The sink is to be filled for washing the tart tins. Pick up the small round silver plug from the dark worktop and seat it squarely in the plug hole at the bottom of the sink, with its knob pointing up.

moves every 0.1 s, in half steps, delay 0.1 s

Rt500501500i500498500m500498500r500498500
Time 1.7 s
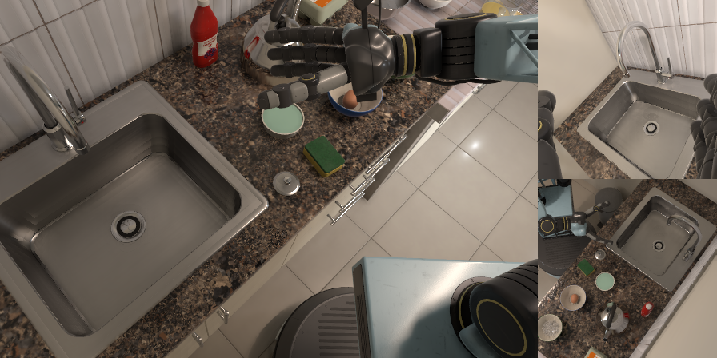C561 R515617361404529499511542590152t500408676i530590678m500590678r470590678e623529278

Rt500493496
Rt500509503i500481506m500481506r500481506
Rt500525508i500481505m500481505r500481505
Rt500527510i500481505m500481505r500481505
Rt500523507i500484503m500481503r500481503
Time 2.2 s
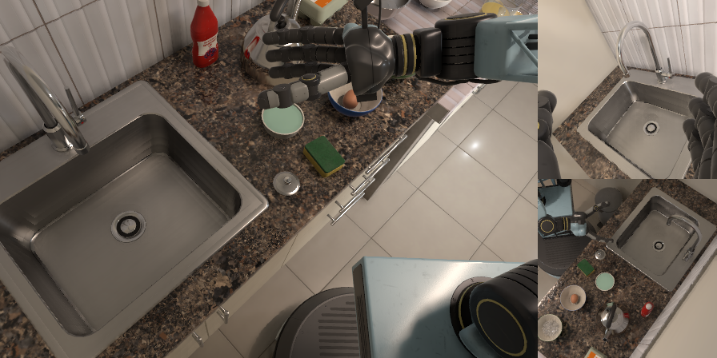C561 R515617361404529499511542590140t500413678i530577682m500577682r470577682e623529278

Rt500515503i500486501m500481502r500481502
Rt500509501m500481502r500481502
Rt500507500i500492499m500482500r500481500
Rt500508499i500493499m500486499r500481499
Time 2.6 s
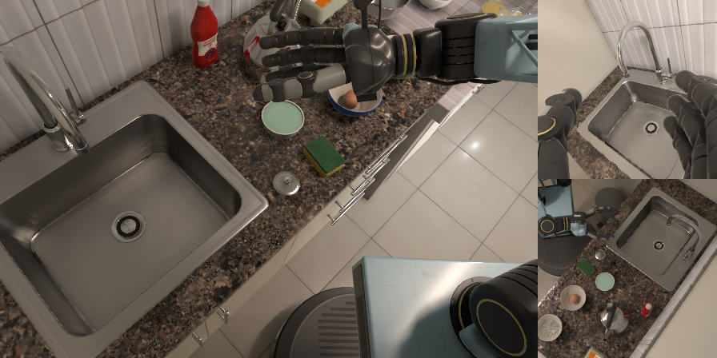C561 R515617361404529499511542590096t500436685i530559684m500555685r470555685e623529278

Rt500509500i500493499m500490499r500481499
Rt500511499i500493499m500492498r500481498
Rt500513499i500493499m500493498r500482497
Rt500512498i500493499m500494498r500482496
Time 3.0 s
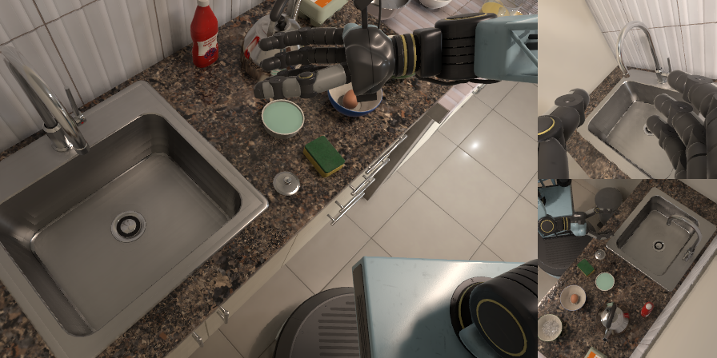C561 R515617361404529499511542590072t500445684i530551683m500540684r470533685e623529278

Rt500512497i500494498m500494498r500482495
Rt500511496i500495498m500494497r500483494
Rt500511496i500495498m500494497r500483493e498492505
Rt500511495i500495497m500495497r500483492
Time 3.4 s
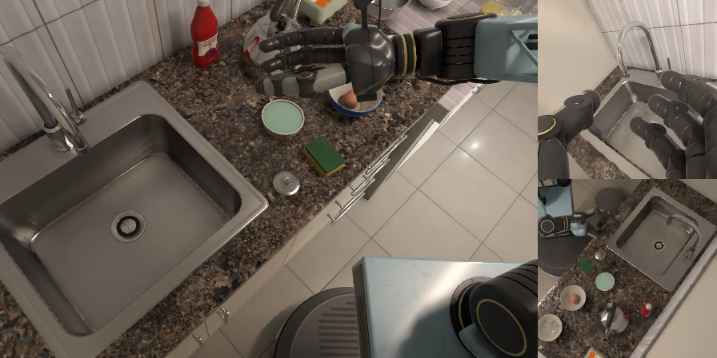C561 R515617361404529499511542590050t500459681i530543681m500533682r470511679e623529278

R500502500t500509496i500495498m500496498r500484492e494484513
Rt500506497i500496498r500485491e493482515
Rr500486490e493476516
Rr500489491e492476518
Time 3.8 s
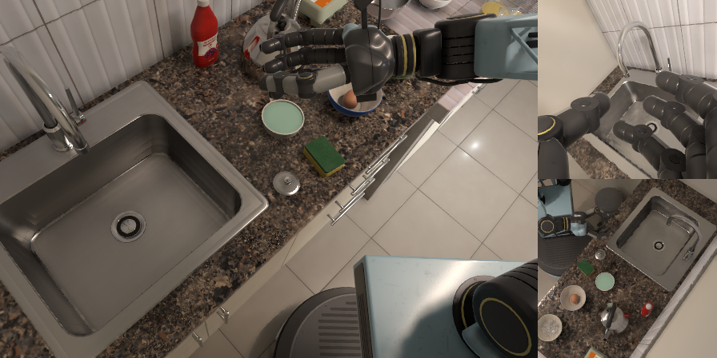C561 R515617361404529499511541590034t500470677i530538679m500527679r470492670e622526280

Rr500492493e491474520
Rr500495494e489472524
Rr500497495e489468526
Rr500497495e487466529
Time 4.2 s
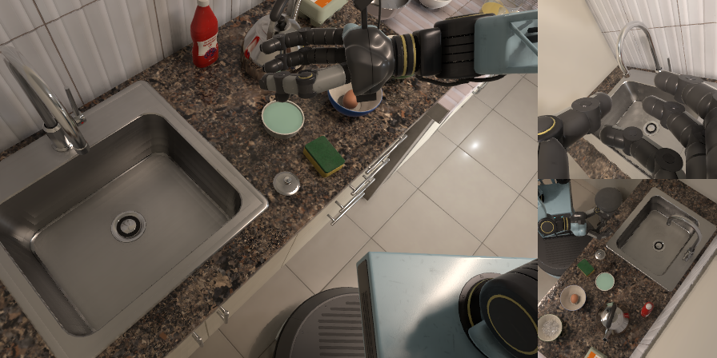C561 R515617361404529499511541590033t500471676i530536678m500527678r470481660e620521284

Rr500498495e486466531
Rr500498495e485464535
Rr500498495e484462537
Rr500498495e482462540
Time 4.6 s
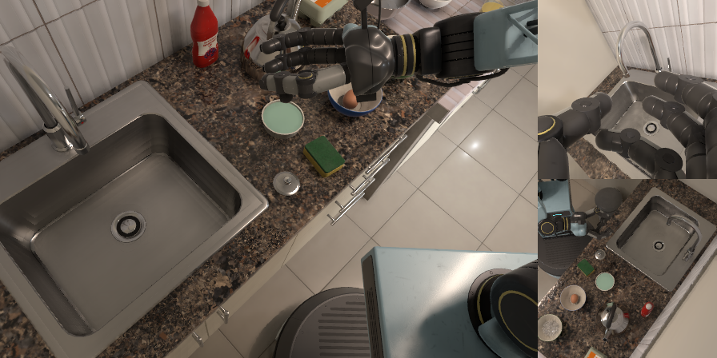C561 R515617361404529499511542590033t500471676i530536678m500527678r470477653e616512293

Rr500498495e482462540
Rr500498495e481464542
Rr500499495e481466542
Rr500499495e481466542
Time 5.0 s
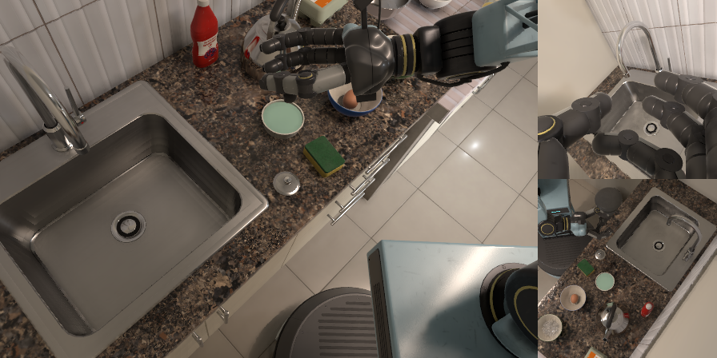C561 R515617361404529499511541590032t500471676i530536678m500527678r470476648e613506299

Rr500499495e480468544
R501500498r500499495e482468545
Rr500499495e481470546
Rr500499495e480472546
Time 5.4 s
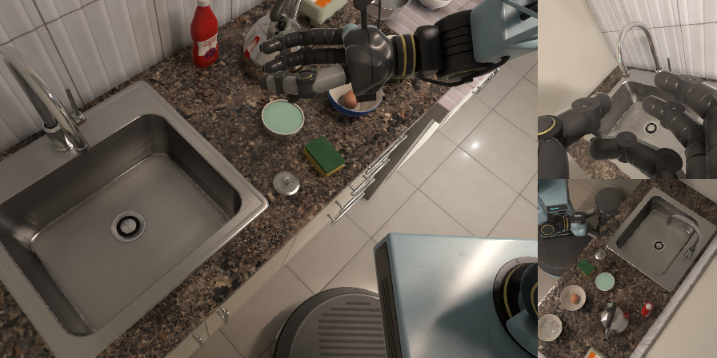C561 R515618361404529499511541590032t500471676i530536678m500527678r470474641e609499308

Rr500500495e478474545
R500500500r500500495e480474546
Rr500500495e480476546
Rr500500495e480478546
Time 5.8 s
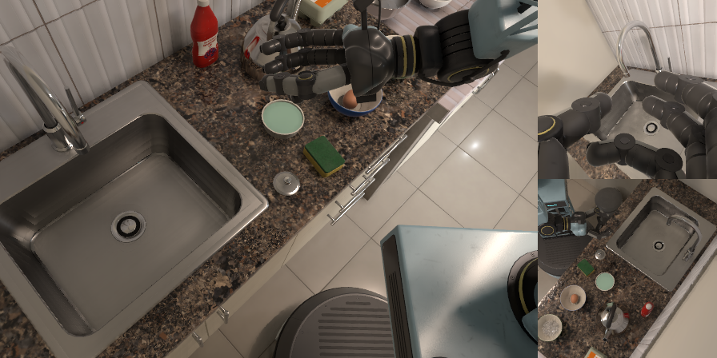C561 R515618361404529499511542590032t500471676i530536678m500527678r470474635e605493318

Rr500500495e480478546
Rr500500495e480480546
Rr500500495e480482546
Rr500500495e478482545
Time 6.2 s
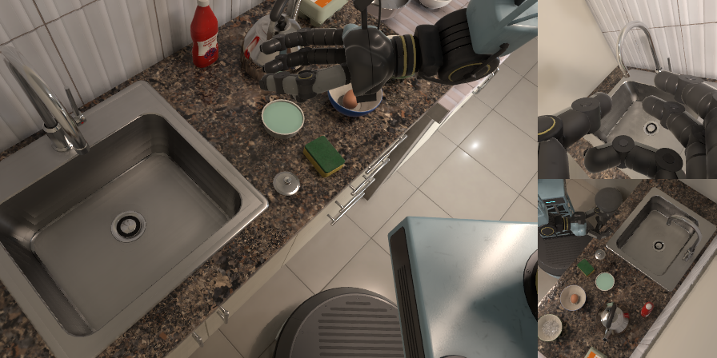C561 R515618361404529499511542590032t500471676i530536678m500527678r470473629e601489328

Rr500501495e478484545
Rr500501495e480484544
R502498501r500501495e482486540
Re485490535
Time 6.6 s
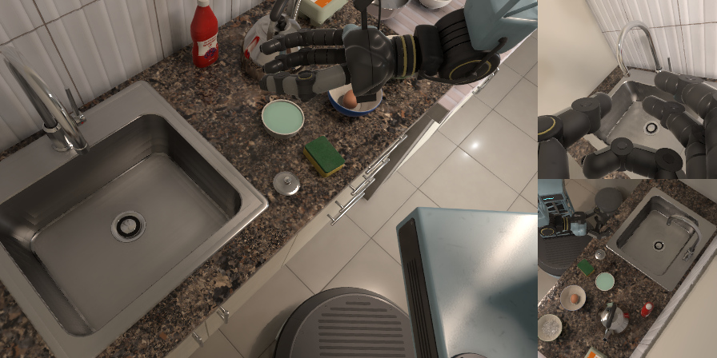C561 R515618361404529499511541590032t500471676i530536678m500527678r470474623e597486337

R501498498e488492527
Rr500500499e490494522
Re490494517
hold
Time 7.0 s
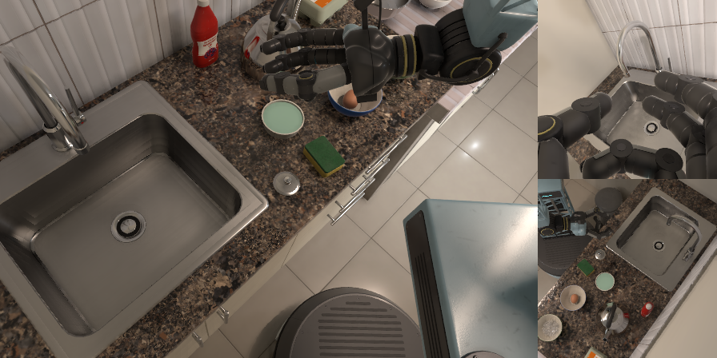C561 R515617361404529499511541590032t500471676i530536678m500527678r470475620e594484344

Re494496513
hold
hold
hold
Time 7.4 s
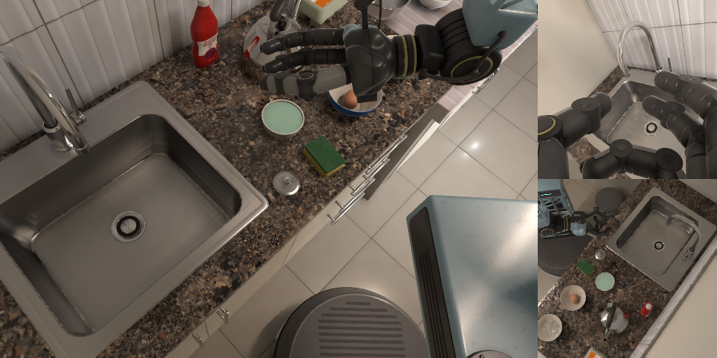C561 R515617361404529499511541590032t500471676i530536678m500527678r470475619e593483346

hold
R505516504502500496500
R511536509503502493500
R519562515507504490500
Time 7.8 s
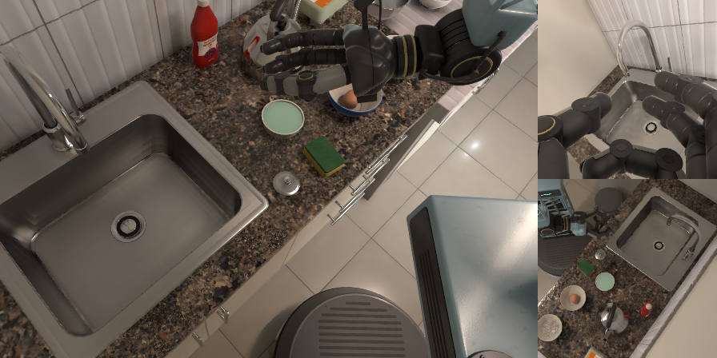C561 R515619361405530499512541590032t500471676i530536678m500527678r470475619e592484347

R528582517508506486500
R533598515510506483500
R536604514511506481500
R536606507512506479500e455562552
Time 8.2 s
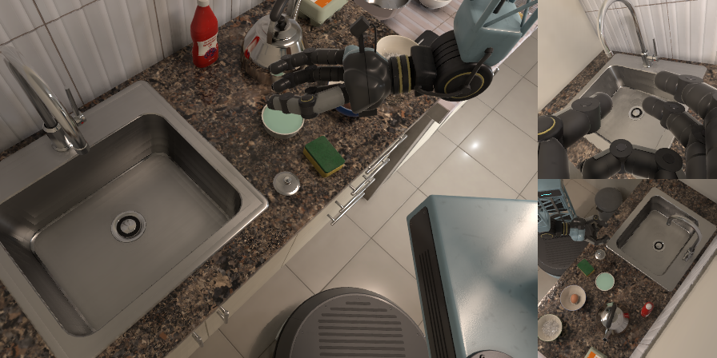C561 R521635364408538504518535592032t500471676i530536678m500527678r470475619e588493357

R538604504512508479500e451566546
R540604498512508479500e450572543
R542606495510508478500e451580542
R544604489510508478500
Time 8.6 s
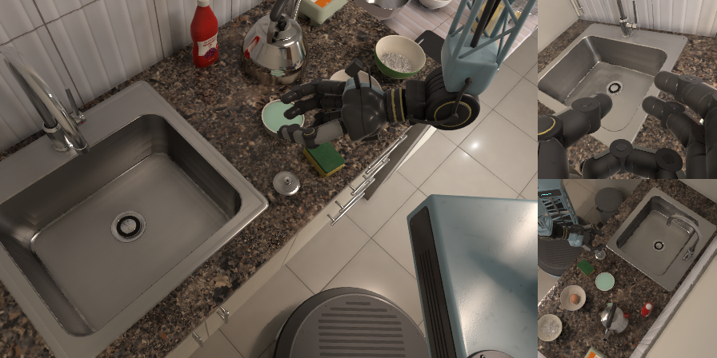C561 R529657366414550512527524593032t500471676i530536678m500527678r470475619e579508368

R544604485512508479500
R546602481512508479500
R546600476512506479500
R544592476511506481500
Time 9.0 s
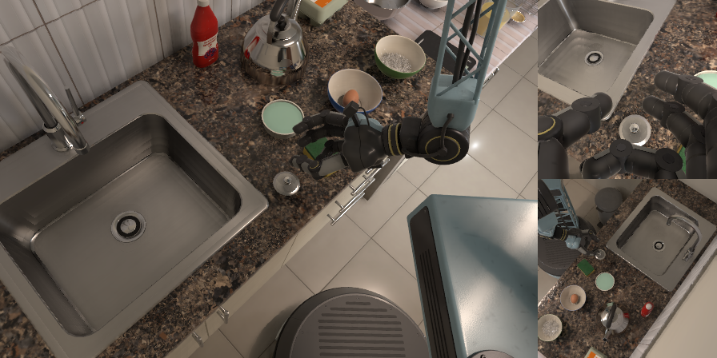C561 R538680363423561520534512593032t500471676i530536678m500527678r470475619e568528377

R539584476510506483500
R530564483508506486500
R521544487504504491500
R511522494502502495500
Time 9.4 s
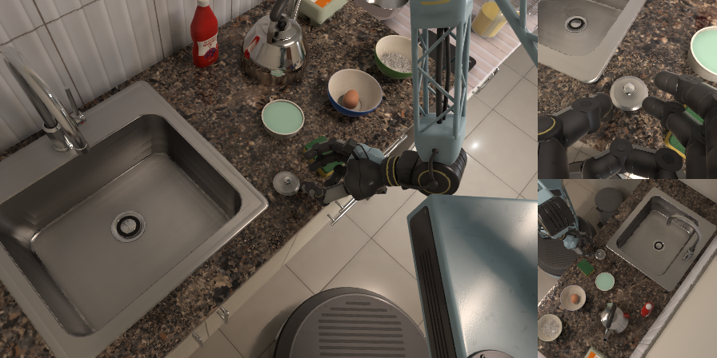C561 R547698358432568528539501592032t500471676i530536678m500527678r470475619e558550381

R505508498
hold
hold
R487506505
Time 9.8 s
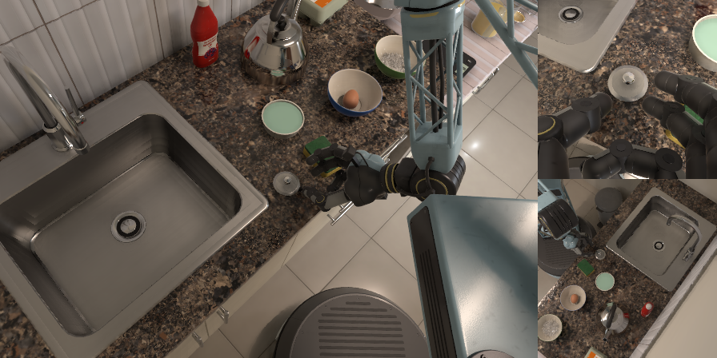C561 R548700358433569529539500592032t500471676i530536678m500527678r470475619e558552381

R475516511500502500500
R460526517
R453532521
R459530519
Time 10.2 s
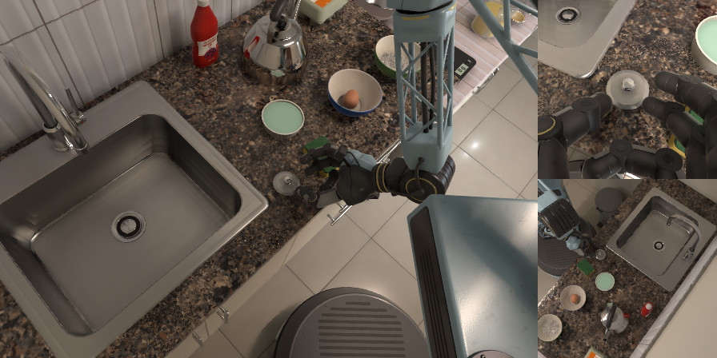C561 R543703360433569529540500592032t500471676i530536678m500527678r470475619e556553380

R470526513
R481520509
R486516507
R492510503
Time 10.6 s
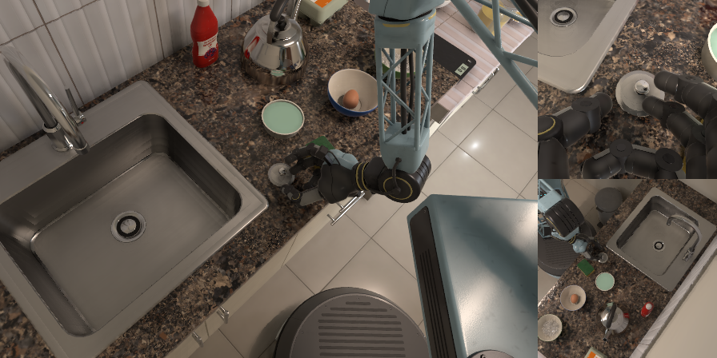C561 R536709363434569529540500592032t500471676i530536678m500527678r470475619e552556379

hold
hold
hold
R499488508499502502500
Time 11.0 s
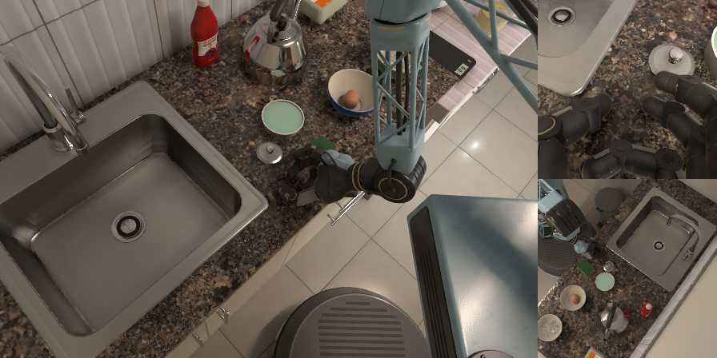C561 R535710364434569529540500592032t500471676i530536678m500527678r470475619e552557379

R497476516499504502500
R496464529499508502500
R494460539500512500500
R491462549502514501500
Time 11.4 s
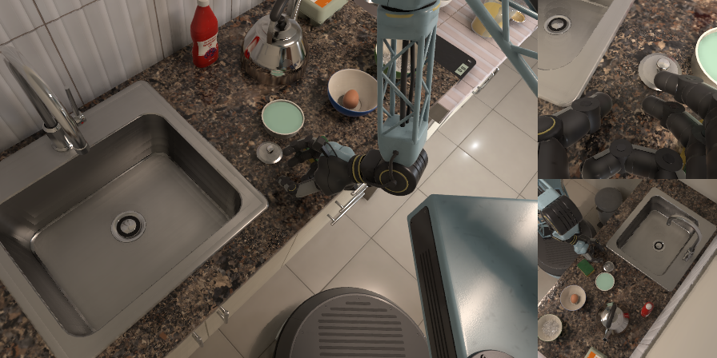C561 R534705368434568532544501590032t500471676i530536678m500527678r470475619e554551379

R491470551501516503500
R492480542501512503500
R494488532502510501500
R497494516
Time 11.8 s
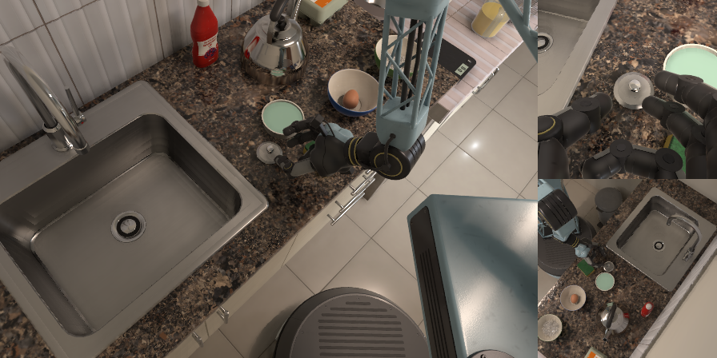C561 R533700378437567538552501585032t500471676i530536678m500527678r470475619e557542377

hold
hold
R500500500
R497502501
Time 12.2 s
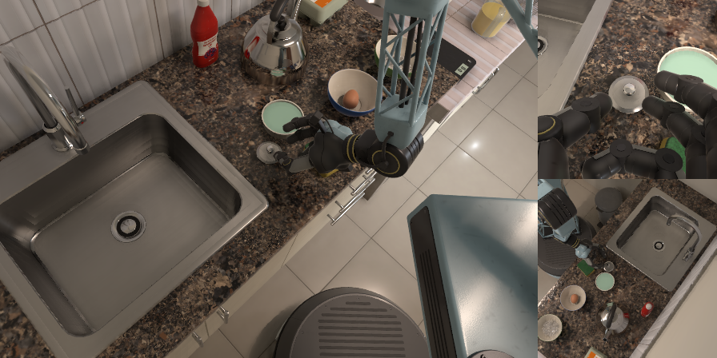C561 R532699379437567540554500584032t500471676i530536678m500527678r470475619e557541377

R491510505
R485520509
R476532514
R471538516
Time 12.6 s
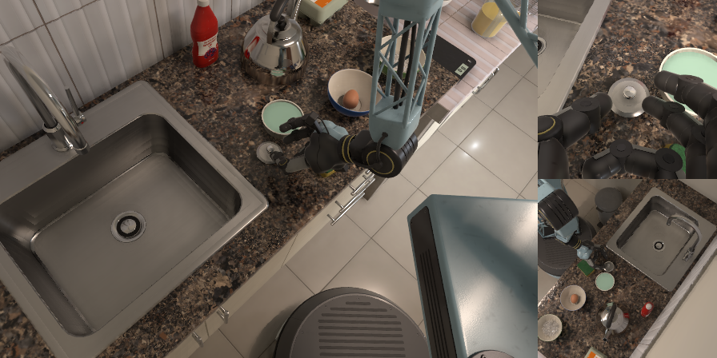C561 R530702380437567540553500585032t500471676i530536678m500527678r470475619e556543377

R473534516
R479526513e496526505
R485520509
R490516507
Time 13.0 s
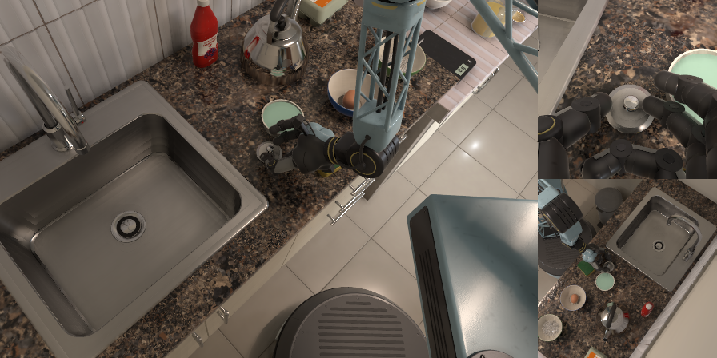C561 R525709384437567540553500584032t500471676i530536678m500527678r470475619e553549378

R495510502
hold
hold
R500498500
hold
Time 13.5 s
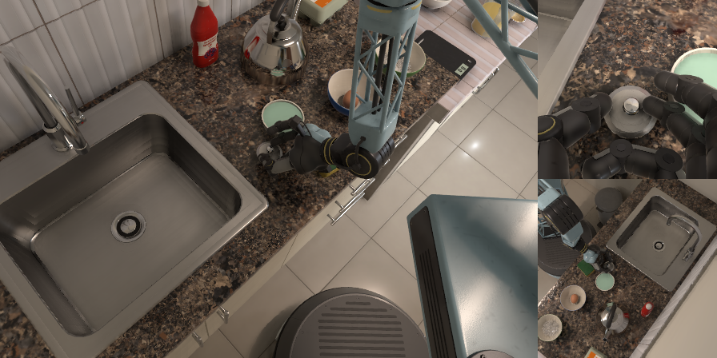C561 R524711384437567540554500584032t500471676i530536678m500527678r470475619e553551378

hold
Rt500507500m500497501
hold
Rt500507500m500497501
Rm500495500
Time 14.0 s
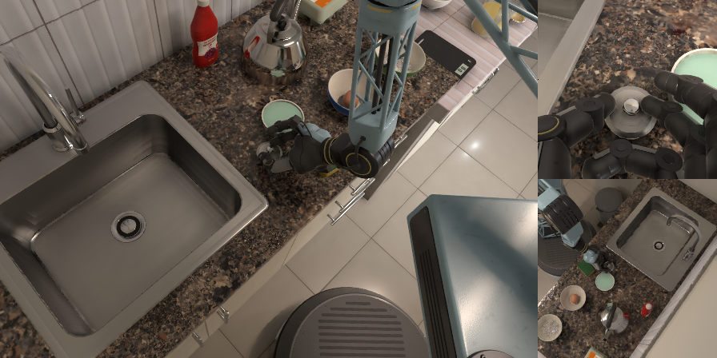C561 R523710384437567540554500584026t500476676i530536678m500525679r470475619e553551378

hold
Rm500495499
Rt500501500m500494499
Rm500494499
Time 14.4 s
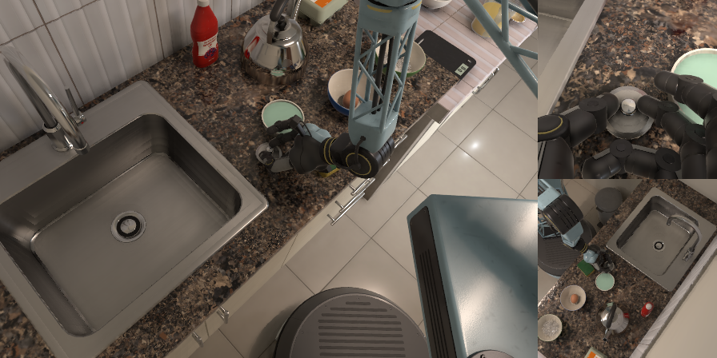C561 R523710384437567540554500584019t500478676i530536678m500521679r470475619e553551378

Rm500494499
Rt500502499
Rt500503499
Rt500504499
R500498500t500505498
R500486500t500506498
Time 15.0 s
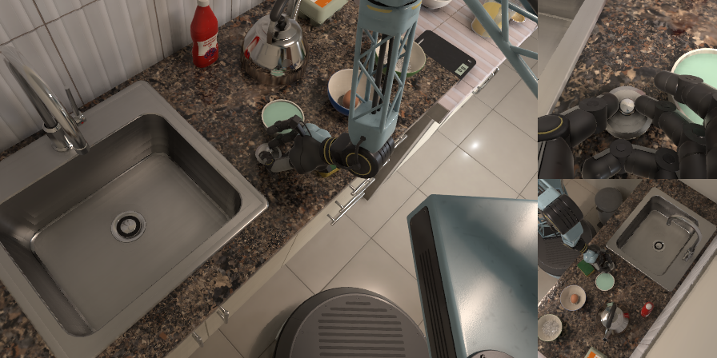C561 R523710384437567540554500584017t500478676i530536678m500518679r470475619e553551378

R499472497
R495456491
R490448487
R489454484
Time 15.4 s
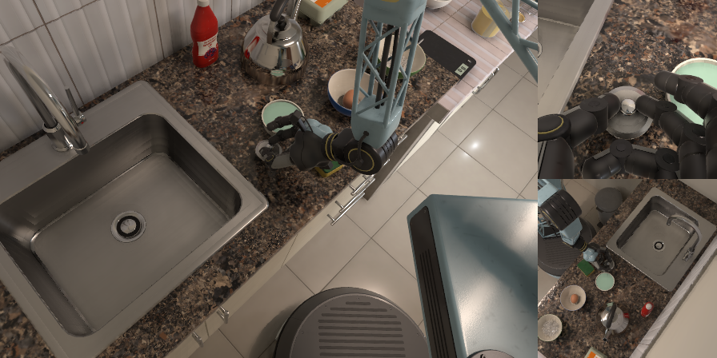C561 R523704383437567540554500584016t500480676i530536678m500519680r470475619e553546376

R489466484
R492482492
hold
R500500500
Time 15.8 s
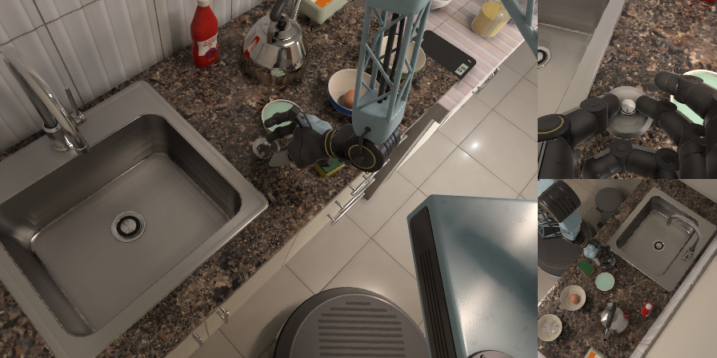C561 R521698381437567540554500584016t500480676i530536678m500519680r470475619e552538372

hold
R499498497
R486498492499496502500e487500490
R467498485499492502500e473498477
R442498472500488500500
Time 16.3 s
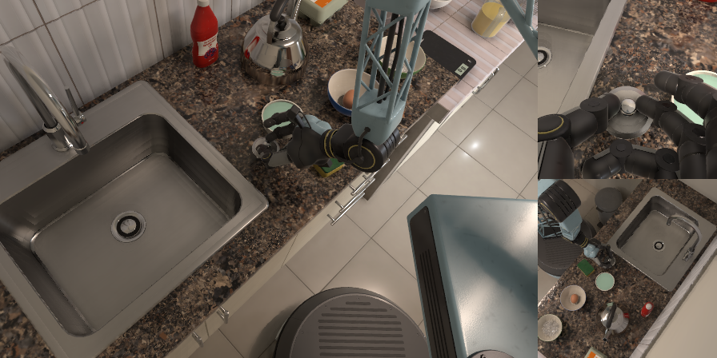C561 R520698380437567539553501585016t500480676i530536678m500519680r470475619e551538371

R422498463501484498500
R408502455501482498500
R405508453500480500500
R403518452500478500500
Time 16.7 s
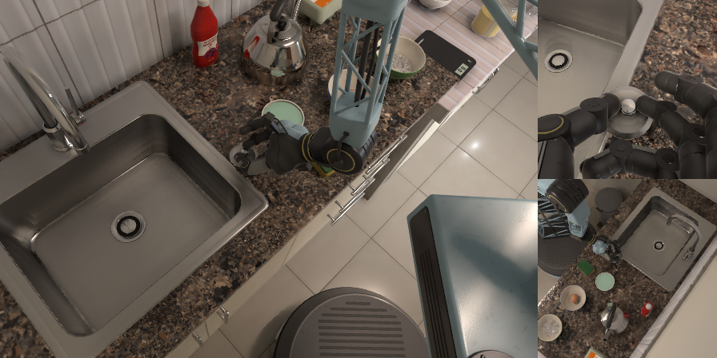C561 R505698373433567532543500590016t500480676i530536678m500519680r470475619e543537364

R404526455500478500500e463524475
R406536456500478500500e463534479
R412544456500478500500e464542482
R414552457500478500500e463552484
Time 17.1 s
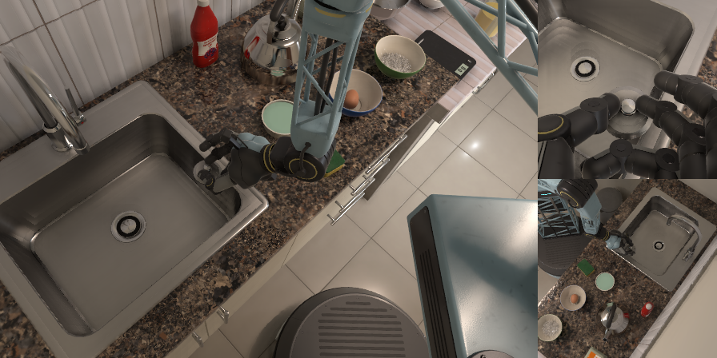C561 R484703363429567521529500596016t500480676i530536678m500519680r470475619e534542358

R419560460500478500500
R424568464500478500500
R428572466500478500500
R436570467501480498500
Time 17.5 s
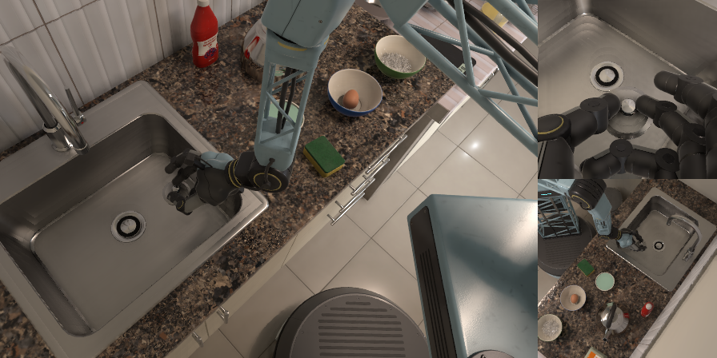C561 R466716355427567510513500599016t500480676i530536678m500519680r470475619e527554354

R443564470501484498500
R457550479500488500500
R472534485498492499500e498540505
R489516495498496499500e500520504
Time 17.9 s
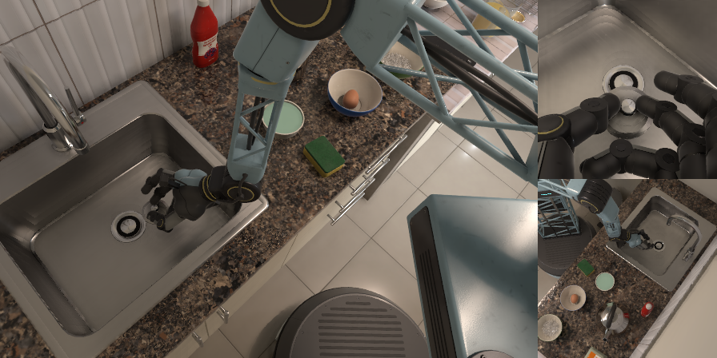C561 R454729349426568501501499600016t500480676i530536678m500519680r470475619e521568351

R498504499e501506503
Re500500500
hold
hold
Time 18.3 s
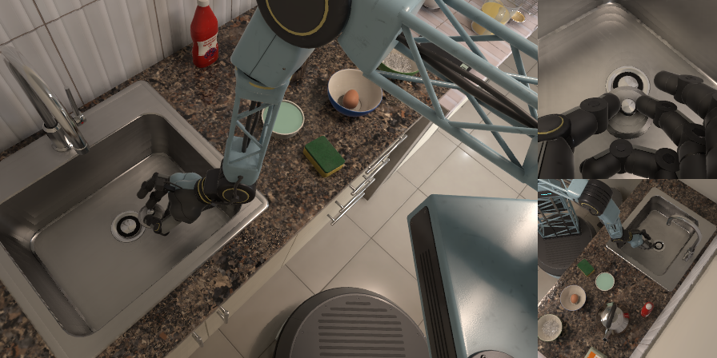C561 R452732348427568499499500600016t500480676i530536678m500519680r470475619e522571352

hold
hold
R502498501
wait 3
R487512499
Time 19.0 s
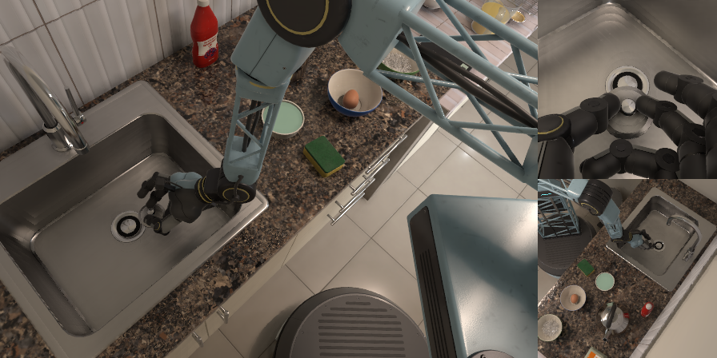C561 R452731348427568499499500600016t500480676i530536678m500519680r470475619e522570352

R470528500
R448546499
R436558500
R439562499
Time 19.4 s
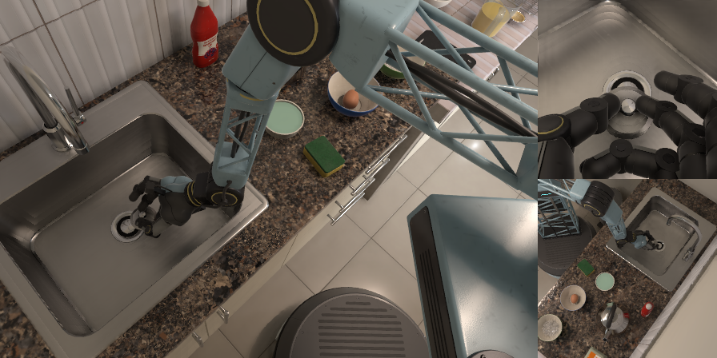C561 R442740348427568499499500600016t500480676i530536678m500519680r470475619e519580350

R449558497e491566485
R464544497502500501500e494556489
R480532500e496536489
R491522500e497526492
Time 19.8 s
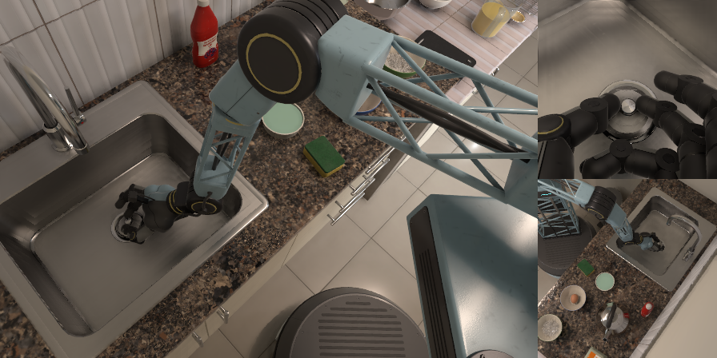C561 R435750348427568499499500600016t500480676i530536678m500519680r470475619e518591348

R496520500e498524495
R497512501e499516497
Re502502501
hold
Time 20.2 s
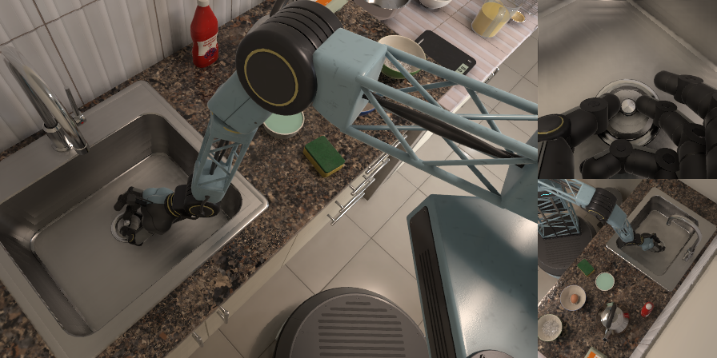C561 R433753348426568499499500600016t500480676i530536678m500519680r470475619e518595347

R500500500
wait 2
Rt500493500i500506501m500503500
Rt500495499i500506500m500503499
Ri500506500m500503499
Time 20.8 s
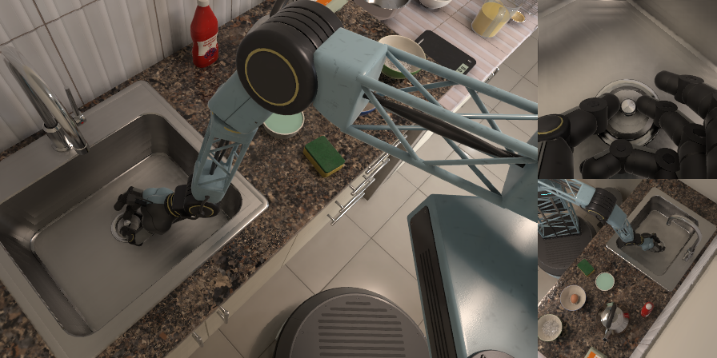C561 R433753348427568499499500600019t500478675i530539679m500521680r470475619e518595347

Rt500494500i500505500m500503500
Rt500491501i500505500m500504500
Rt500491501m500504499
Rt500491501m500503499
